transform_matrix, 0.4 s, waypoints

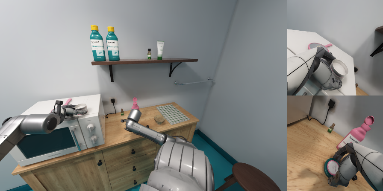R 444 -630 842, 1 -2 -100, 52 -85 2, 65, tips 12 10 134, 26 91 136, 7 91 135, -11 47 60. L 674 -389 1094, -8 -89 -44, -100 9 0, 56, tips 13 -15 134, 26 -87 135, 7 -87 135, -11 -47 60. Camera 93 -87 1426, 39 -83 -41, -91 -43 0
right matrix: 0.852 0.524 0.011 0.444 0.524 -0.852 -0.016 -0.630 0.001 0.019 -1.000 0.842; gripper: 0.065; thumb: 0.012 0.010 0.134; index: 0.026 0.091 0.136; middle: 0.007 0.091 0.135; ring: -0.011 0.047 0.060
left matrix: -0.037 -0.996 -0.079 0.674 -0.438 0.088 -0.895 -0.389 0.898 0.001 -0.439 1.094; gripper: 0.056; thumb: 0.013 -0.015 0.134; index: 0.026 -0.087 0.135; middle: 0.007 -0.087 0.135; ring: -0.011 -0.047 0.060

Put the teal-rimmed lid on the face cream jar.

right matrix: 0.876 0.483 0.008 0.520 0.483 -0.875 -0.016 -0.600 0.000 0.018 -1.000 0.967; gripper: 0.049; thumb: 0.012 0.031 0.132; index: 0.025 0.080 0.135; middle: 0.007 0.080 0.134; ring: -0.011 0.046 0.060
left matrix: -0.036 -0.996 -0.080 0.674 -0.438 0.088 -0.895 -0.390 0.898 0.003 -0.439 1.090; gripper: 0.041; thumb: 0.014 -0.034 0.131; index: 0.025 -0.077 0.134; middle: 0.007 -0.078 0.133; ring: -0.011 -0.046 0.060
